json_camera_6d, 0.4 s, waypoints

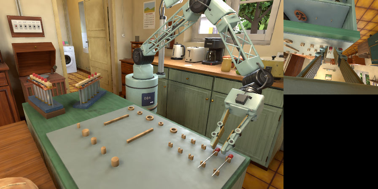R 290 185 624, -62 72 -31, 66 26 -70, 28. Base. Camera 426, 0 -94 -34
{"arm": {"position": [0.290, 0.185, 0.624], "rotation": [0.425, 0.643, 0.636, 0.660, 0.261, -0.705], "gripper": 0.028}, "base": [0.000, 0.000, 0.000]}

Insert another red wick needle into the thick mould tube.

{"arm": {"position": [0.290, 0.187, 0.625], "rotation": [0.431, 0.638, 0.639, 0.661, 0.259, -0.704], "gripper": 0.007}, "base": [0.000, 0.000, 0.000]}
